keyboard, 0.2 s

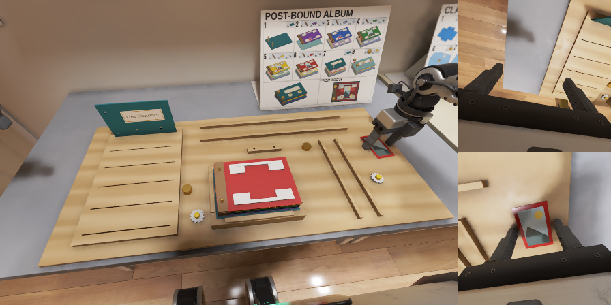R 443 440 379, 0 100 0, 98 0 20, 68. L -480 249 262, 0 100 0, 99 0 11, 110. Base. Head -7 52. Camera 464, 0 79 62, 100 0 0

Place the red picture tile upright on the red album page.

R> x23
